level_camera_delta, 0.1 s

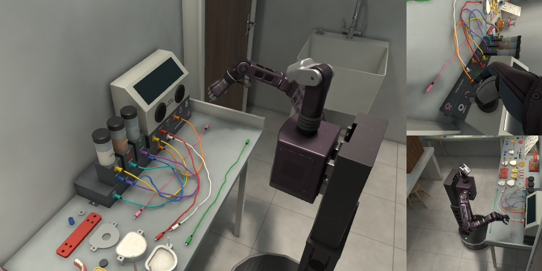R 48 808 1295, -38 79 48, -62 16 -77, 10, tips 13 24 105, 13 56 106, 6 36 62, -9 34 55, -18 33 50. Base. Camera 1012, 0 62 79, 100 0 0

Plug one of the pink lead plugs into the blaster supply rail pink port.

R498511499497506496501t500500500i500500500m500500500r500500500l501500500 B500500500
